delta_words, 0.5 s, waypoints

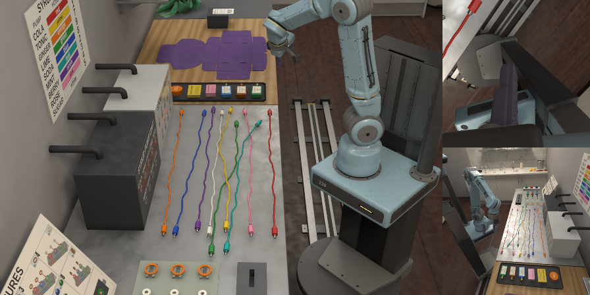R 190 880 1771, 11 92 37, 59 -36 72, 72. Base. Camera 1128, -2 58 81, 100 3 0

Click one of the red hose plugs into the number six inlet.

R left 41 down 92 near 6 tipaway 5 cw 30 tipleft 16 B500500500
